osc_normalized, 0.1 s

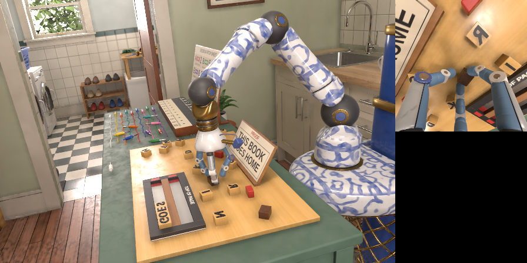R 471 61 35, -6 -1 -100, 98 18 -6, 28, tips 0 -20 145, 21 10 146, -21 10 146. Base. Camera 645 862 480, -16 -92 -35, -97 21 -11

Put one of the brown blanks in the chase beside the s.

[0.000, 0.000, 0.000, 0.000, 0.000, 0.000, 0.84, 0.000, 0.000, 0.000, 0.000, 0.000, 0.000, 0.000, 0.000, 0.000, 0.000, 0.000, 0.000]
